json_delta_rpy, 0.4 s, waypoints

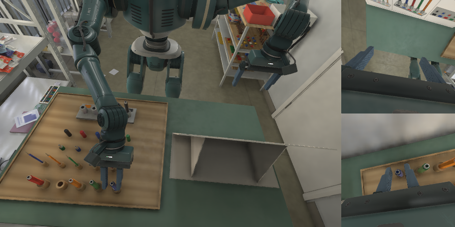R 740 -40 896, 63 0 -78, 1 -100 1, 30. L 393 396 1043, 0 0 -100, 0 -100 0, 110. Base. Camera 842 98 1420, -60 3 -80, -7 99 9

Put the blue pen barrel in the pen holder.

{"right": {"position": {"x": 0.1, "y": 0.1, "z": -1.0}, "rotation": {"roll": 0.1, "pitch": 0.5, "yaw": -0.1}, "grip": 0.00}, "left": {"position": {"x": 0.0, "y": 0.0, "z": -0.1}}, "base": {"forward": 0.0, "left": -0.1, "turn_left": 0.0}}
